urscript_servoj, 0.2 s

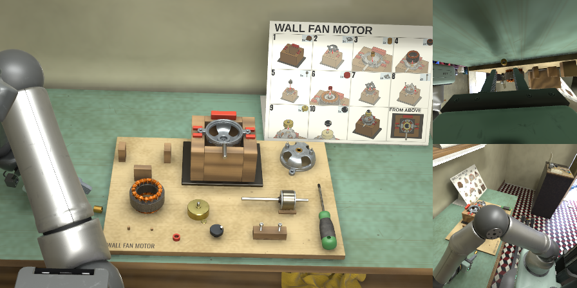R joints -28 45 4 106 -42 81 -20, 435 77 42, -16 -83 -53, 98 -19 0, 36. Torso joints 467. Base. Camera -701 -164 1191, 76 -3 -65, -1 -100 4
servoj([-0.4883, 0.7933, 0.0742, 1.8423, -0.7280, 1.4110, -0.3422])
rq_move(171)
set_torso([0.467])
set_base([0.000, 0.000, 0.0000])

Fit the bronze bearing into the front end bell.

servoj([-0.4845, 0.7995, 0.0691, 1.8654, -0.7428, 1.3832, -0.3312])
